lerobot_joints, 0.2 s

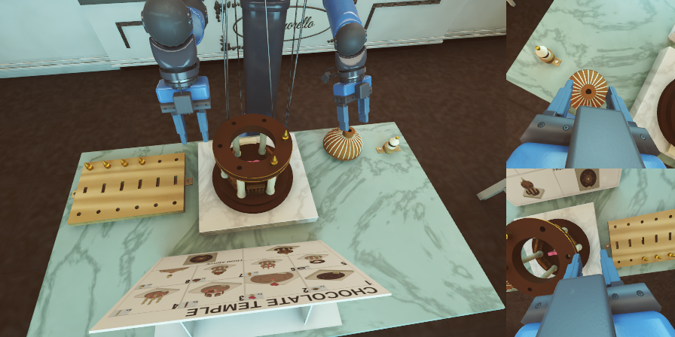R joints -9 5 115 0 -104 -1, 501 -148 215, 28 5 -96, 17 -98 0, 36. L joints 1 -33 122 -17 -61 33, 334 277 101, 46 26 -85, 49 -87 0, 63. Torso joints 832. Base. Camera 846 -6 635, -53 -2 -85, -4 100 1
{"right_j1.pos": -8.8, "right_j2.pos": 5.3, "right_j3.pos": 115.4, "right_j4.pos": 0.4, "right_j5.pos": -104.2, "right_j6.pos": -1.0, "right_grip.pos": 38, "left_j1.pos": 0.9, "left_j2.pos": -33.0, "left_j3.pos": 122.2, "left_j4.pos": -16.9, "left_j5.pos": -61.2, "left_j6.pos": 33.3, "left_grip.pos": 67, "t1.pos": 832.2, "forward.pos": 0.0, "left.pos": 0.0, "turn_left.pos": 0.0}

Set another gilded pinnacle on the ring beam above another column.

{"right_j1.pos": -0.9, "right_j2.pos": 1.6, "right_j3.pos": 117.7, "right_j4.pos": 2.8, "right_j5.pos": -102.3, "right_j6.pos": -8.2, "right_grip.pos": 38, "left_j1.pos": 0.8, "left_j2.pos": -33.0, "left_j3.pos": 122.2, "left_j4.pos": -17.0, "left_j5.pos": -61.3, "left_j6.pos": 33.4, "left_grip.pos": 67, "t1.pos": 832.2, "forward.pos": -0.1, "left.pos": -0.1, "turn_left.pos": 0.0}
